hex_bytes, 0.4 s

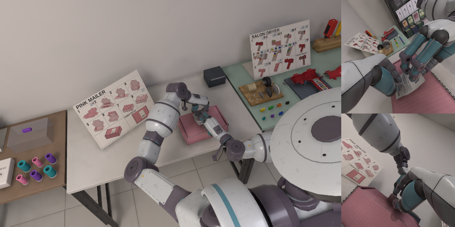R 64 1050 801, -35 56 75, -34 -82 46, 19, tips 22 38 153, 30 77 154, 6 77 154. L 55 1073 877, 0 100 0, -94 0 -34, 0, tips 22 -49 152, 30 -68 153, 6 -70 153. Base. Camera 2029, -8 77 64, 99 11 0

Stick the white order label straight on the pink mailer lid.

80E7F27D4800800800D60800800800800800800800800800800800800800800800F3C800800800800800800800800800800800800
